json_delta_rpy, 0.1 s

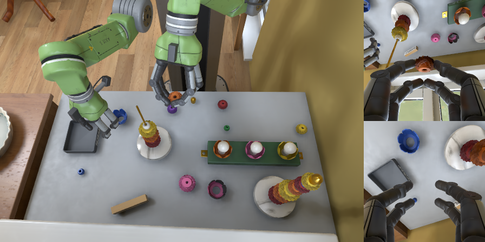R 383 -360 149, 11 -7 -99, 61 80 1, 38, tips 18 -27 146, 18 27 147, -18 27 147, -18 -27 147. L 424 -134 301, 48 -24 -85, 45 89 0, 27, tips 18 21 146, 18 -22 146, -18 -9 143, -18 7 142. Base. Camera 697 -135 753, -43 2 -90, 16 99 -5

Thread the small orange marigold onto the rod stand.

{"right": {"position": {"x": -9.3, "y": -8.9, "z": -13.7}, "rotation": {"roll": 0.0, "pitch": 0.0, "yaw": 1.1}}, "left": {"position": {"x": -0.7, "y": -22.8, "z": 4.6}, "rotation": {"roll": -0.8, "pitch": -0.7, "yaw": -2.4}, "grip": 0.10}}
